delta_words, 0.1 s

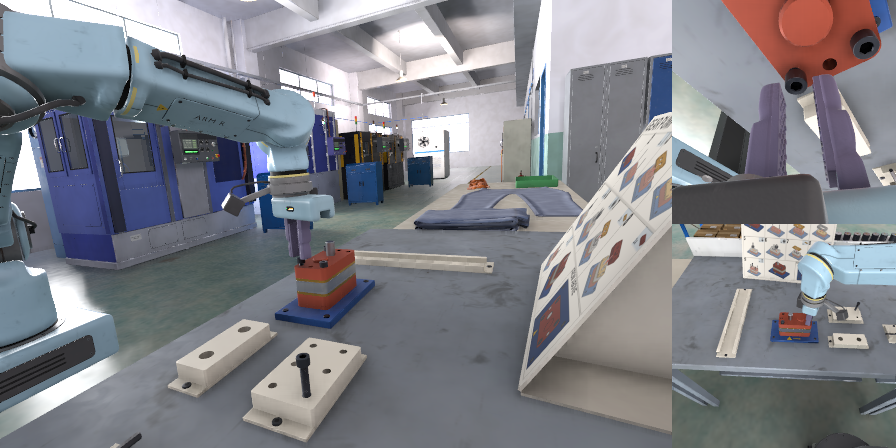R -74 134 545, 0 100 0, 69 0 -73, 17. Camera 237, -1 18 98, 100 8 0

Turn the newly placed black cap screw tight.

R left 1 up 1 near 3 ccw 25
